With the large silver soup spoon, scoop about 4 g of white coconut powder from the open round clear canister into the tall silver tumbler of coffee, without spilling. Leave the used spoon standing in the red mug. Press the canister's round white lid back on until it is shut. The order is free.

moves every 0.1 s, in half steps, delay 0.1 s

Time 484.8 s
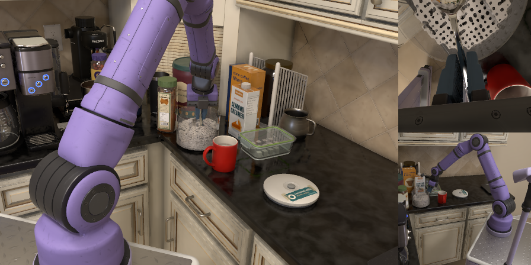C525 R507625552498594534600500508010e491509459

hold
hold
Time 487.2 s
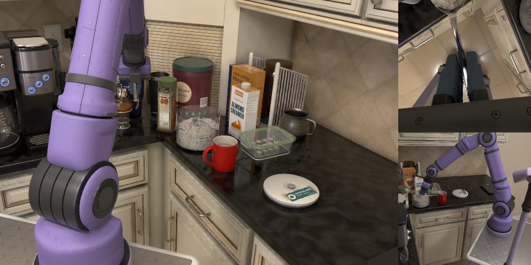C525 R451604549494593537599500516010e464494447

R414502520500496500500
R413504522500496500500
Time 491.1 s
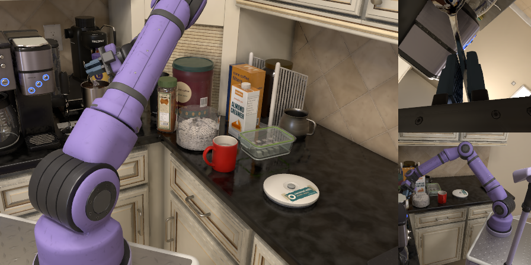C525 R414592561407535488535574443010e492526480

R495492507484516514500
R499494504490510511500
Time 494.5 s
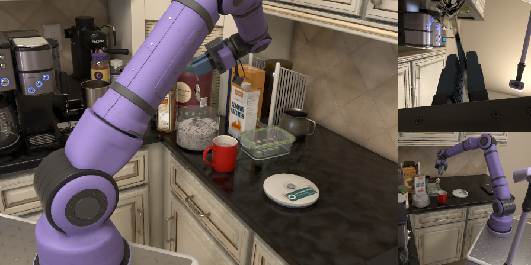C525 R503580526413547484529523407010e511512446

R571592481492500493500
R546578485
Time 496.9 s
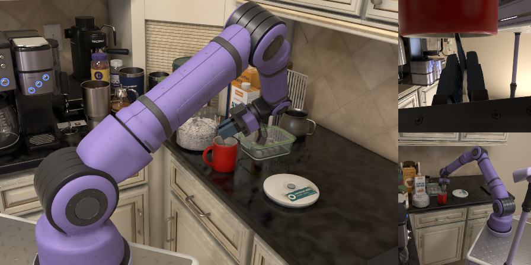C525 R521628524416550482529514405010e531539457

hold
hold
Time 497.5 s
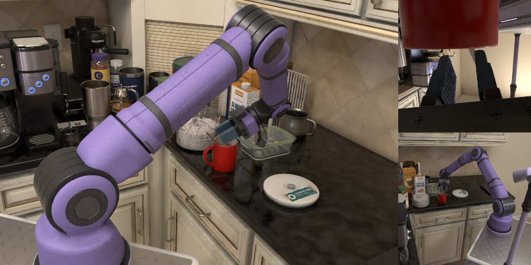C525 R522629524415550481529514405027e531540457

R565462491507492486500
R581462480514486473500
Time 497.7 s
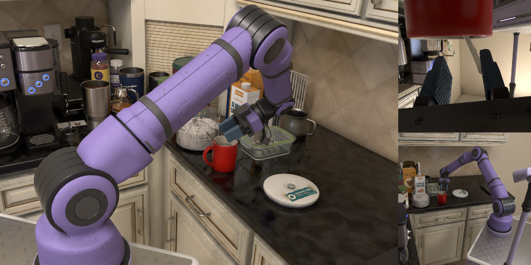C525 R526626524416551481530514406038e531540457

R589470466520480463500
R588482455524476458500
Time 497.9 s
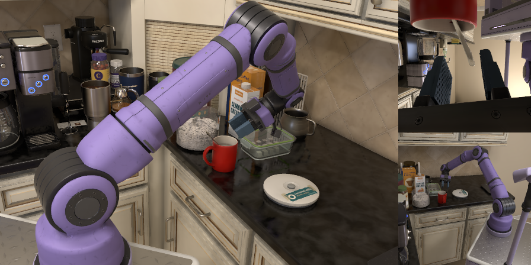C525 R535622522422560480536516408038e530537455

R585496446524476456500e490456458
R584508437523476455500
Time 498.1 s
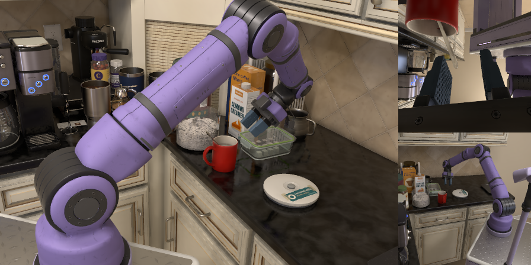C525 R545621518434573480546518413038e529532452

R577520434523476455500
R570532436523476455500
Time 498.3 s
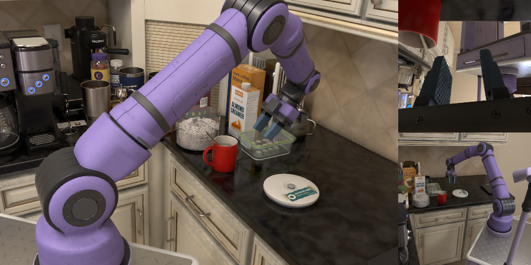C525 R554622511449584481556516419038e528528446

R563546438524476456500
R555556441524476456500
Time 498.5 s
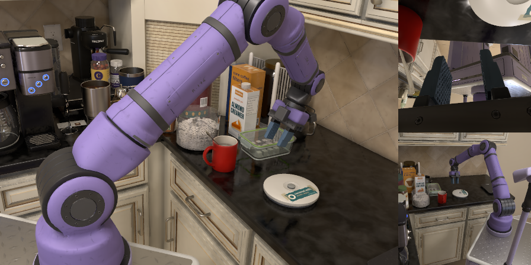C525 R562625504465593485566513426038e526523442

R545570450521478459500
R533578463517480464500
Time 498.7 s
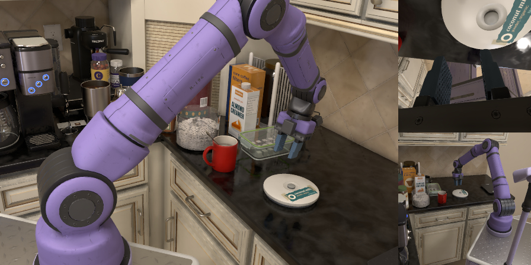C525 R569632498482598492574508433038e525520437

R519570477513488477500e516514497
R504552489e520520503
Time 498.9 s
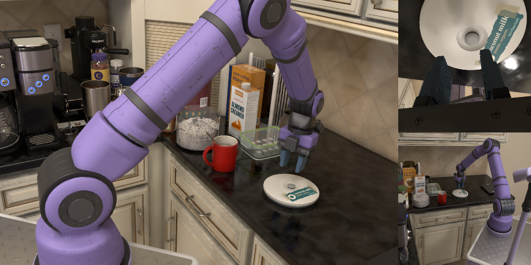C525 R573641494496600498579502439038e525520436

R499528496
R496508499
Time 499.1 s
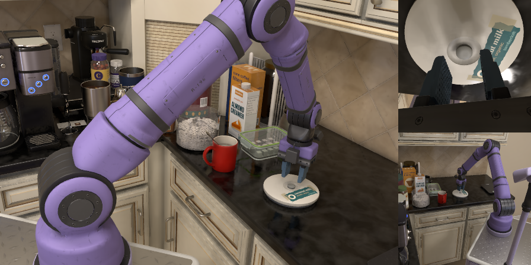C525 R574647493500600500580500441038e528522436

hold
hold
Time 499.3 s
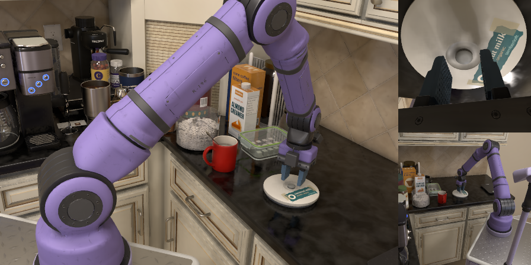C525 R574648493500600500580500441038e528523437

hold
R498502499
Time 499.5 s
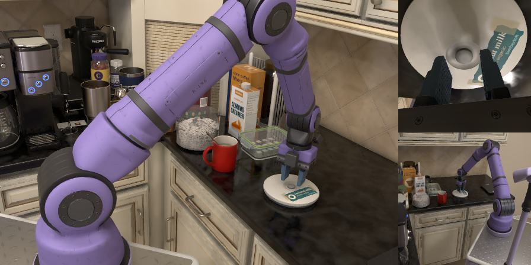C525 R574648493500600500580500440038e528523437

R496506499
R496508499
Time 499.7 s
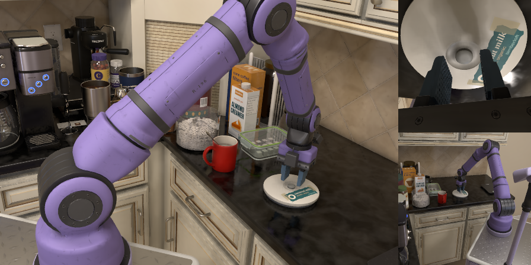C525 R574648493500600500580500440038e528523437

R494508498
R496508499
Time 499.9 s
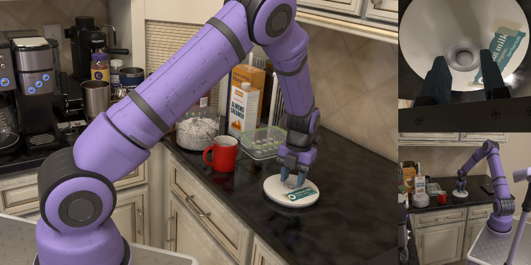C525 R574650493500600500580500440038e529524437

R496508499
R496508499
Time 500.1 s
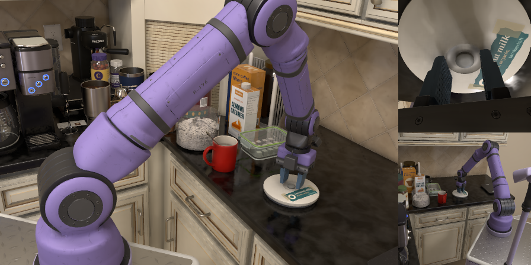C525 R574651492500600500580500440038e529524438

R498508499
R498508499
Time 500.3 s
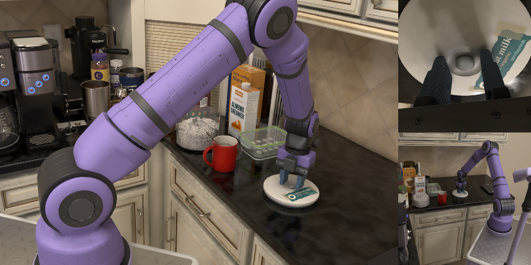C525 R574652492500600500580500440038e529525438

R499508497
R498498499
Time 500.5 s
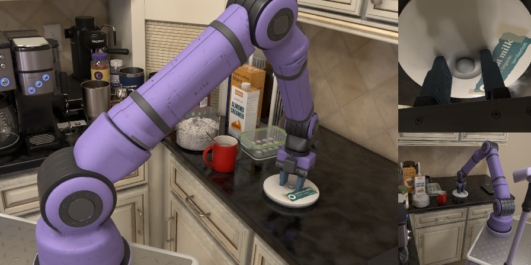C525 R574653493500600500580500440037e530525438

hold
hold
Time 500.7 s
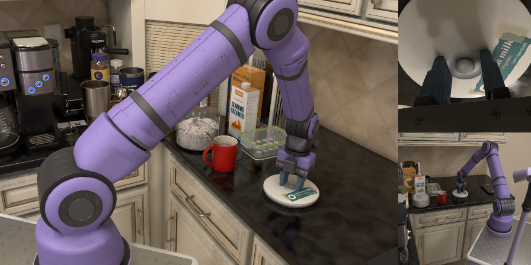C525 R574653493499600500580501440038e530525438

hold
hold
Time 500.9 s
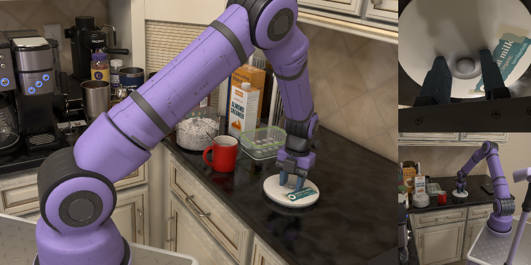C525 R574653493500600500580500440038e530525438

hold
R497496497500500500462
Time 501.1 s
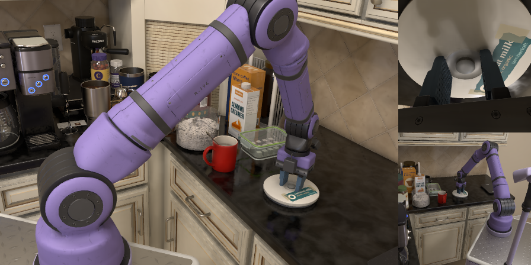C525 R574653493500600500580500440038e530525438

hold
hold
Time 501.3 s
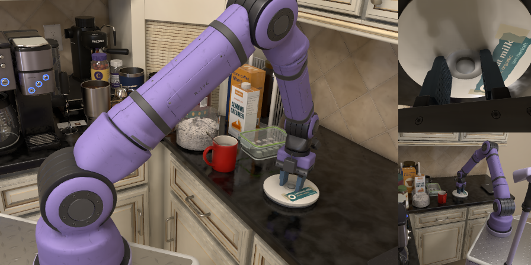C525 R574653493499600500580501440030e530525438

R498498499
hold
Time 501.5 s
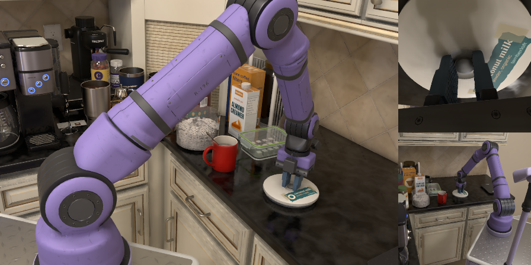C525 R574653492499600500580500440022e530525438

hold
R498478499
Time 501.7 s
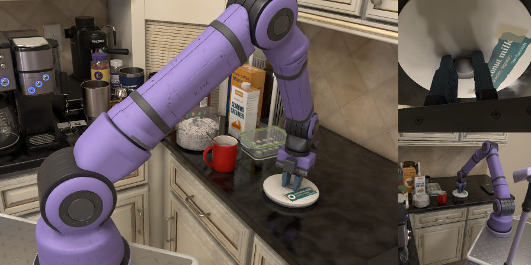C525 R574653492499600500580500440022e530525438

R498454499
R493426502501500498500
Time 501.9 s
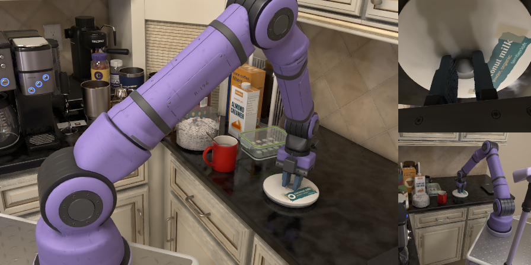C525 R574652493499600500580501440022e529525438

R487408506
R477396515
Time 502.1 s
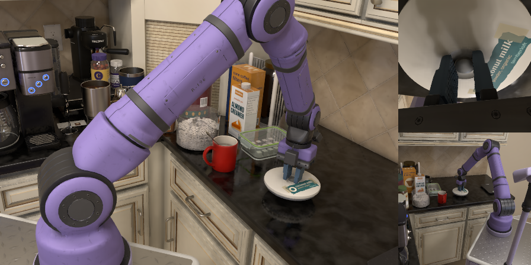C525 R573644493500600500580500440022e526520436

R467396522
R452402534
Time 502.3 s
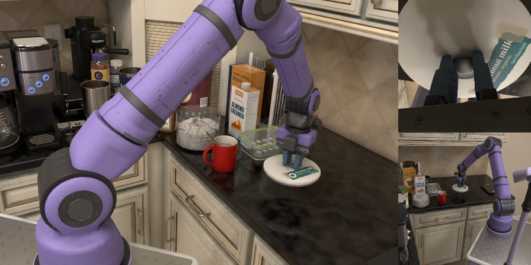C525 R571633494500600500580500440022e520515434

R443412541
R433424550e452468504
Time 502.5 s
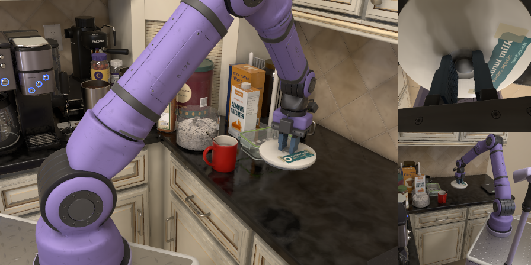C525 R567623498500600500580500441022e514509433

R427434556e456476510
R423446561e458482517
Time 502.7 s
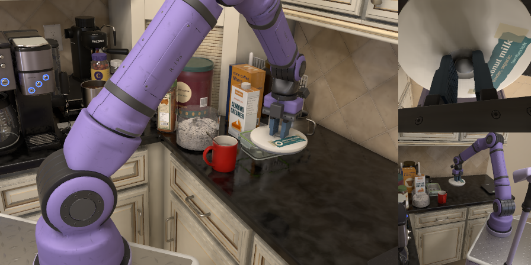C525 R560615503500600500580500441022e508506434

R419456566e461486524
R416468568e466492528
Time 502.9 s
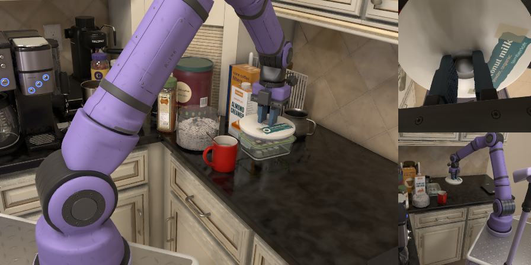C525 R551609510500600500580500441022e504503435

R415474571e471498534
R417484572e476504538
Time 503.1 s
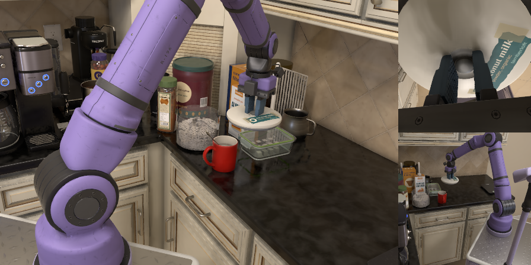C525 R543605518500600500580500440022e500502438

R418492575e480508544
R419498577e484514550
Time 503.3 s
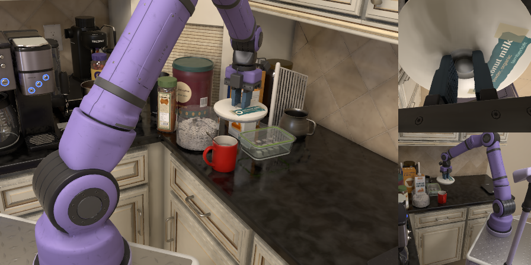C525 R533604526500600500580500441022e497502442

R423506579e487520555
R427514580501500498500e489526560
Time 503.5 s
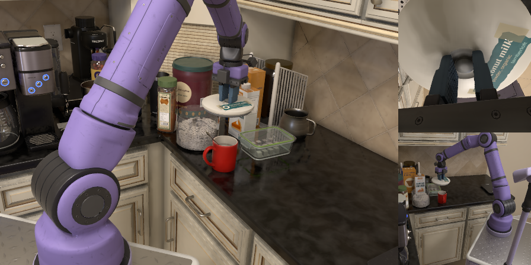C525 R525604534500600500580500441022e495504447

R430520581
R437530586
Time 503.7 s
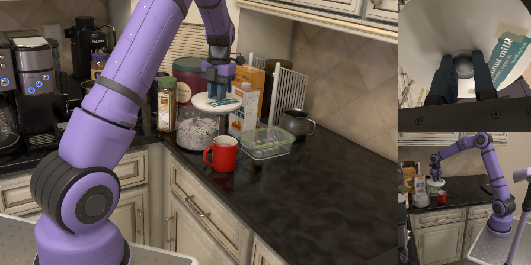C525 R517605543501600500580499440022e494506454

R447540587
R466548581
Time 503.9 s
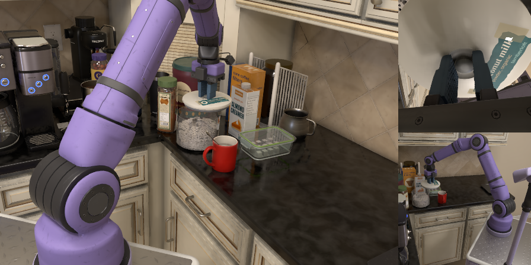C525 R510609553501600500580499440022e493511461

R483550570
R496542552
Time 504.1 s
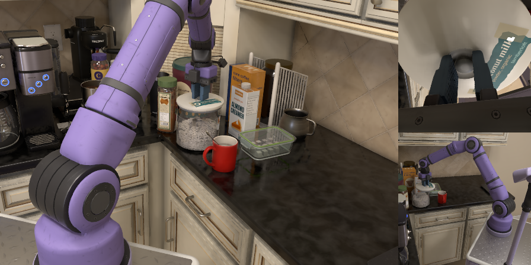C525 R506614562501600499580499441022e493517470

R503528533
R503512514
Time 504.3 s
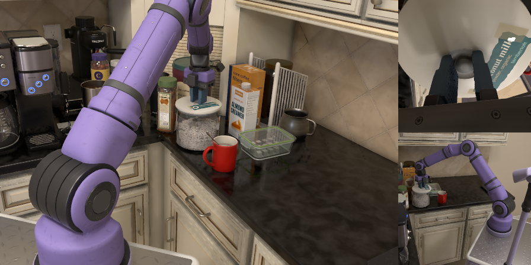C525 R505619568501600499580499440022e493522476

hold
hold
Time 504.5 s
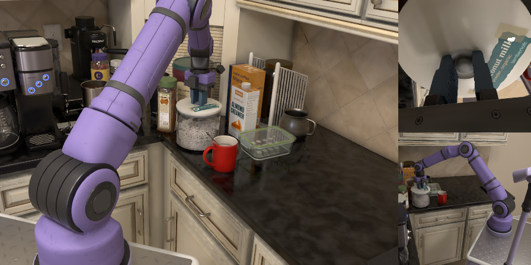C525 R506621570501600500580499440022e493524478

hold
hold
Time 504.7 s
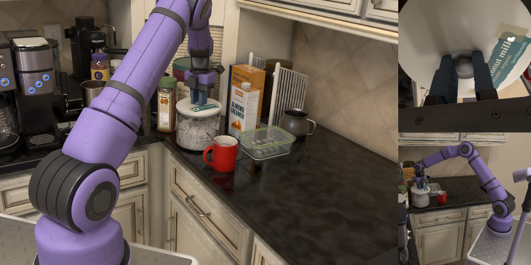C525 R506621570501600500580499441022e493524478

hold
hold
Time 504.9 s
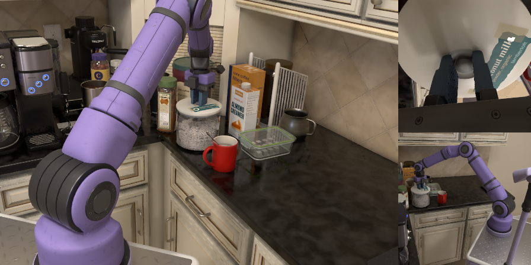C525 R506621570501600500580499440022e493524478

R503496497
hold
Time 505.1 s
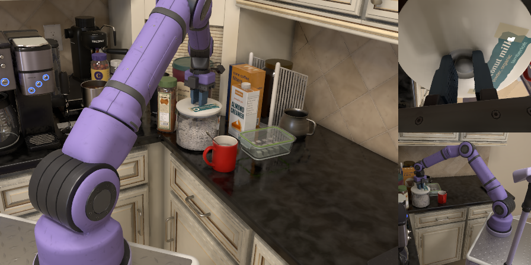C525 R506621570501600500580499440022e493524478

hold
hold
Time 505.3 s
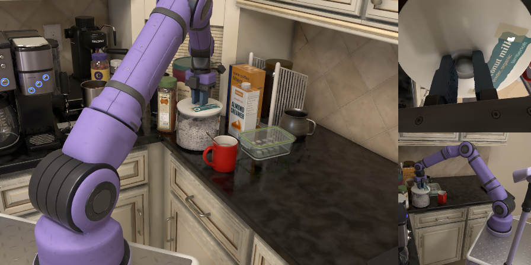C525 R507621570501600500580499440022e494524477

R496500499
R496504499
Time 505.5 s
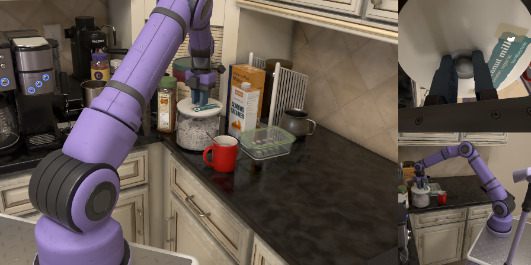C525 R506621570501600500580499440022e494524477

R496508499
R497508497
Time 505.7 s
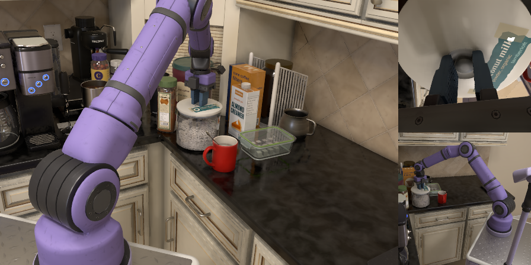C525 R506622570501600500580499440022e494525478

R497508497
R499508497
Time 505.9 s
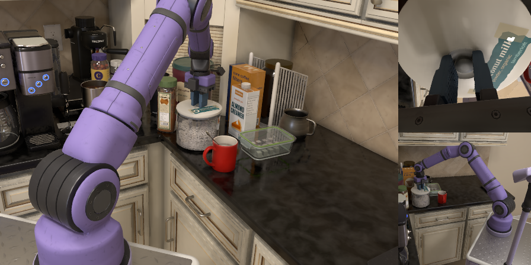C525 R506623570501600500580499440022e494525478

R499508497
R499508497
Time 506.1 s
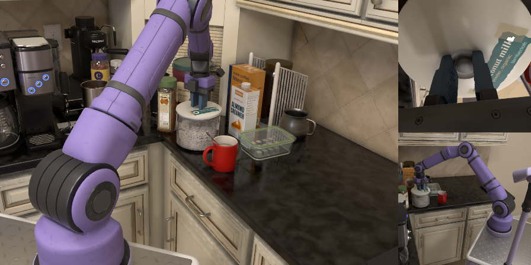C525 R506624570501600500580499440022e494525478

R498508499
R498508499
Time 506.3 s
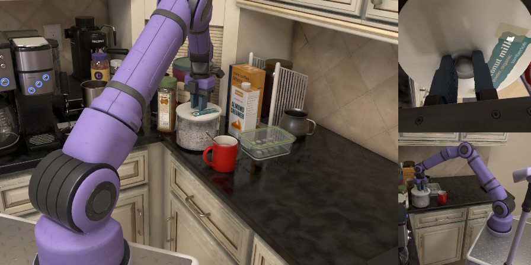C525 R506625570501600500580499440022e494526479

R501508498
R499496497
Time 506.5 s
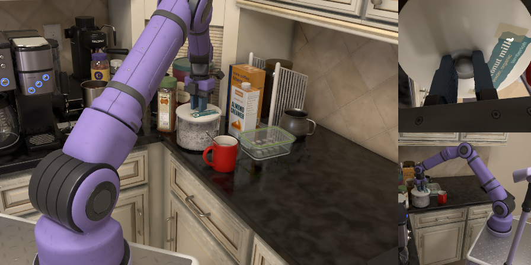C525 R506626570500600500580500441022e494526479

hold
hold
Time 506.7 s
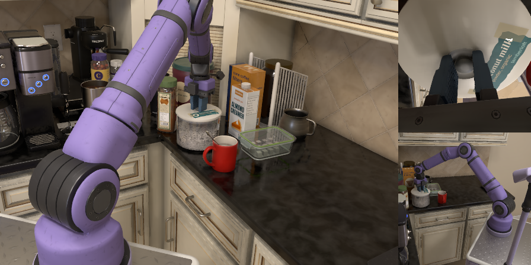C525 R506626570500600500580500440022e494526479

hold
hold
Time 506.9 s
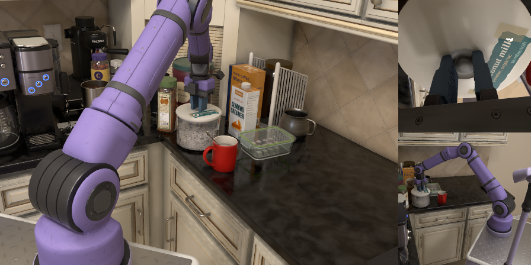C525 R506626570501600500580499440022e494526479

hold
R501502498
